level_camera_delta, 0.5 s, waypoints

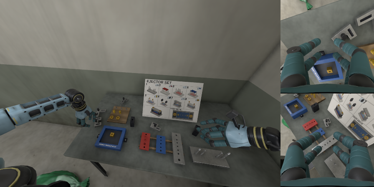R 272 372 217, -52 66 54, 72 1 69, 26, tips 19 -21 131, 19 21 131, -19 21 131, -19 -21 131. L -339 532 369, 0 100 0, 41 0 91, 27, tips 19 22 131, 19 -22 131, -19 -22 131, -19 22 131. Base. Camera 624, 0 62 78, 100 0 0

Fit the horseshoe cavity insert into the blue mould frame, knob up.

R500500500500500500501t500499500i500501500m500501500r500499500 L522500536501499500501t500500501i500500500m500500500r500500500
